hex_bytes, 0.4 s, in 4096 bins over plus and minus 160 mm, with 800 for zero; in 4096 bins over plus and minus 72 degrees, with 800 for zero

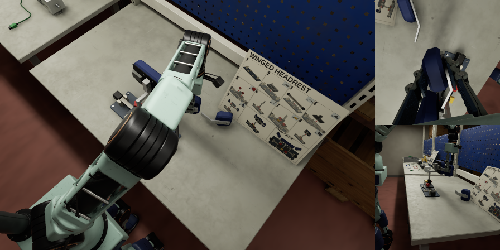R 16 752 455, -3 100 -3, -12 -4 -99, 36. Base. Camera 1830, 0 90 44, 100 0 0

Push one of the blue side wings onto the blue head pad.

7997BB807800800800FFF800800800
